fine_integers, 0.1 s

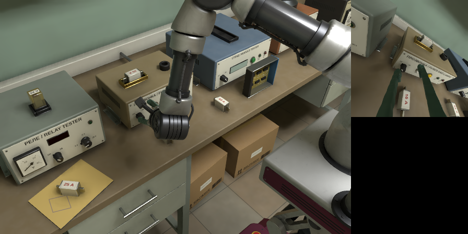R 585 230 115, 83 -25 -50, 18 -74 65, 48. Camera -92 639 776, 59 -46 -66, -62 -78 -1
58455,23021,11494,22443,6534,11294,4780

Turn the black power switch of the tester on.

59080,23561,8751,21706,5170,10902,4720
